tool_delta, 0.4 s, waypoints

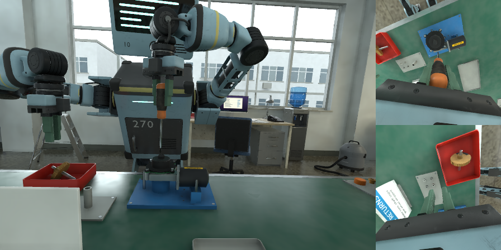R -388 131 542, 0 100 -1, -3 1 100, 19. L -73 17 552, 0 100 0, 87 0 -50, 29. Base. Camera 318, 1 15 99, 100 -4 0

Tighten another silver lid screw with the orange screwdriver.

R500500500 L508512499500500397471 B500500500
